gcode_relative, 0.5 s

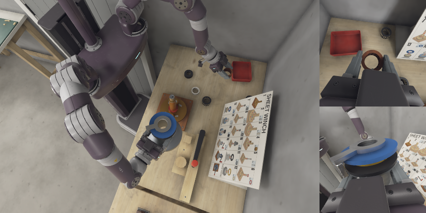R 465 -175 319, 2 100 -8, 100 -2 1, 74. L 559 301 143, 68 15 -71, 18 -98 -4, 51. Base. Camera 619 -305 1033, -28 26 -92, 84 54 -11

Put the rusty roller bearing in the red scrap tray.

T1 G91 G1 X0.0 Y0.4 Z0.1 A0.0 B0.0 C0.0 S64.8
T2 G91 G1 X50.8 Y95.0 Z-49.5 A-1.9 B-0.5 C10.0 S41.2
